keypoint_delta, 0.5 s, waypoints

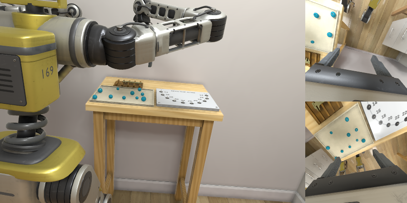R -45 190 884, -4 100 -4, 96 3 -27, 97. L -334 231 952, -3 99 -10, -100 -3 -6, 96. Base. Camera 358, 3 38 93, 100 -9 0

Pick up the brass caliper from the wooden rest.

R511529555506494516444502468 L527512533534478415473500484 B500500500
